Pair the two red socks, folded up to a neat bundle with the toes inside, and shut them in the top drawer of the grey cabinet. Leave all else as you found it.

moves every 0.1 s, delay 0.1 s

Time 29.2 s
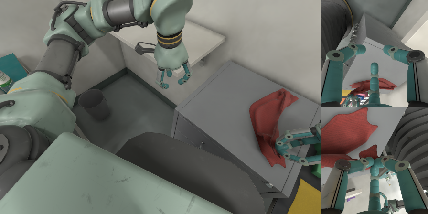C556 R590607283441581506425449458000t500490643i505503641m494504642e643561211 L509588335511599511472493596040t500528647i524486647m476486646e440552347

hold
hold
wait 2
R499509500501500505500
R499519500501500511500
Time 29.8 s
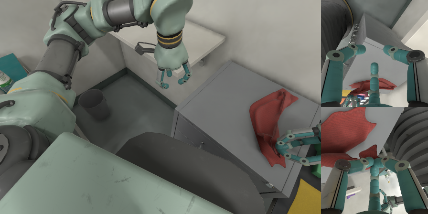C556 R590606283439579507427447458000t500490643i505503641m494504642e643561210 L509588335511599511472493596040t500528647i524486647m476486646e440552347

R504527500502500514500
R510529499502500514500
R518525498501500510500
R524520496
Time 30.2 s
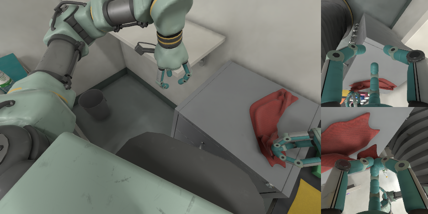C556 R590613283430571507434439457000t500490643i505503641m494504642e642565209 L509588335511599511472493596040t500528647i524486647m476486646e440552347

R527515496500500502500
R526511495500500499500
R519507496
hold
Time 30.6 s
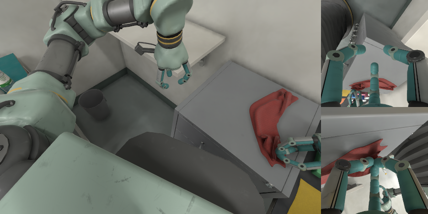C556 R597618282426567507437436456000t500490643i505503641m494504642e642566208 L509588335511599511472493596040t500528647i524486647m476486646e440552347

hold
hold
R499498500
hold
hold
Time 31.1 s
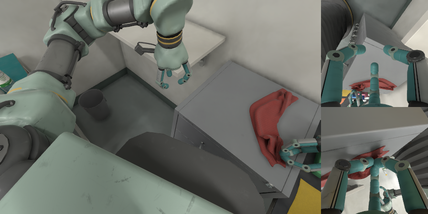C556 R601620281427568507436437456000t500490643i505503641m494504642e642566208 L509588335511599511472493596040t500528647i524486647m476486646e440552347

hold
hold
hold
hold
hold
hold
R499499500
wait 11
R498498494
R498498489
R498498485
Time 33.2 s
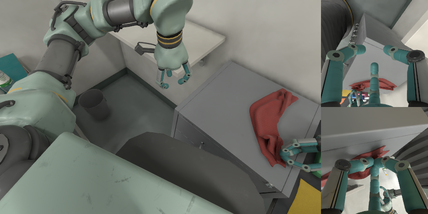C556 R601620281427568507436437456000t500490643i505503641m494504642e642566208 L509588335511599511472493596040t500528647i524486647m476486646e440552347

R498498484
R498499488
R499499492
hold
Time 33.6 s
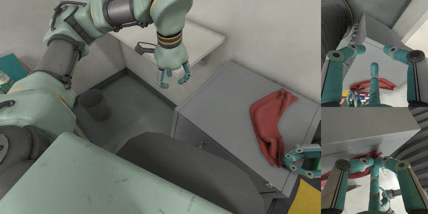C556 R601619277427568508436437456000t500490643i505503641m494504642e642565204 L509588335511599511472493596040t500528647i524486647m476486646e440552347

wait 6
R499499499
hold
hold
hold
hold
R499497500t500518488i479487481m523487481
R500496499t500506496i492495494m509495493
R500494499t500491502i510505503m491505503
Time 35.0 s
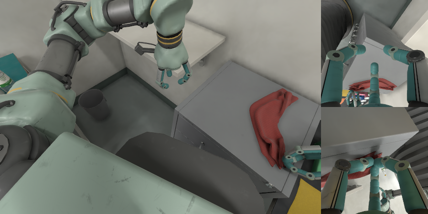C556 R601620276427568507436437456000t500490643i505503641m494504642e642565203 L509588335511599511472493596040t500528647i524486647m476486646e440552347

R501494499t500485504i517510505m484509505
R501494499t500484504i518511505m482510505
R501494499t500492502i510507503m489506503
R501494499i504502501m496502501
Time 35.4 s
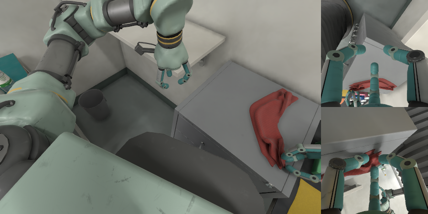C556 R602618276427568507436437456028t500477646i518510646m482511646e642564203 L509588335511599511472493596040t500528647i524486647m476486646e440552347

R501493500500501499500
R503489501499504495500
R505483502497508491500
R508478506495511486500
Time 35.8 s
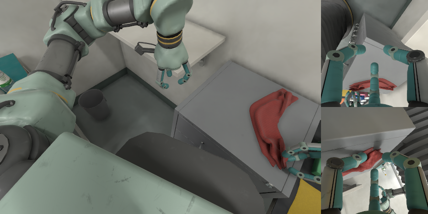C556 R602617276428569508435437457035t500474647i522512646m478513647e642563202 L509588335511599511472493596040t500528647i524486647m476486646e440552347

R511476512493514483500
R515478526493515482500e503491521
R519482541493516481500e504494539
R522487556493516481500e503497557
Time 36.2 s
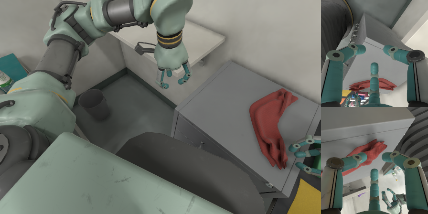C556 R606611280441580512421446470035t500474647i522512646m478513647e642560202 L509588335511599511472493596040t500528647i524486647m476486646e440552348

R525491565493515482500e501496567
R525492570493515482500
R525493571493515482500
R525492572493515481500
